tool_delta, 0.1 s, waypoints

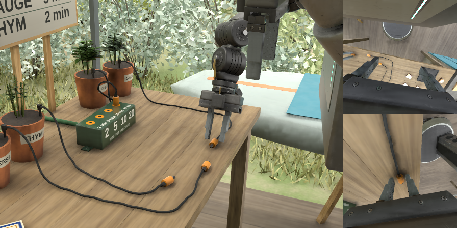R 130 537 1133, -17 91 -39, 92 0 -39, 30. L 149 202 710, 0 100 0, -38 0 -93, 110. Camera 562, 1 39 92, 100 -2 0

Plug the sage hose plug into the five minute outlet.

R501501509500500500470 L500500500500500498500
